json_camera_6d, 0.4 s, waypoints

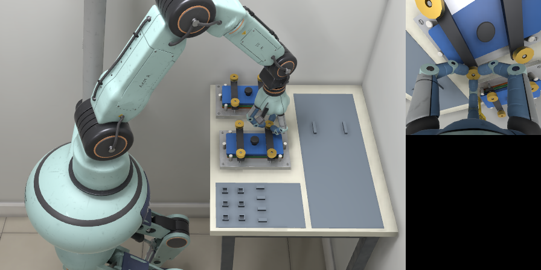R 188 -26 1536, 1 64 77, -56 -63 53, 20, tips 0 -18 132, 15 8 132, -16 9 132. Base. Camera 1209, -1 -64 -77
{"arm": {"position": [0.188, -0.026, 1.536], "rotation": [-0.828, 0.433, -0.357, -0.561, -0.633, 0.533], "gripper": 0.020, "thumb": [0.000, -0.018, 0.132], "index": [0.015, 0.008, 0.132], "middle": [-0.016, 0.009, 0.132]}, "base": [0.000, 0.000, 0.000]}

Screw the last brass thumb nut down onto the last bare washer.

{"arm": {"position": [0.188, -0.026, 1.536], "rotation": [-0.997, 0.065, -0.047, -0.080, -0.764, 0.640], "gripper": 0.005, "thumb": [0.000, -0.009, 0.126], "index": [0.002, 0.001, 0.123], "middle": [-0.003, 0.002, 0.123]}, "base": [-0.001, 0.000, 0.000]}
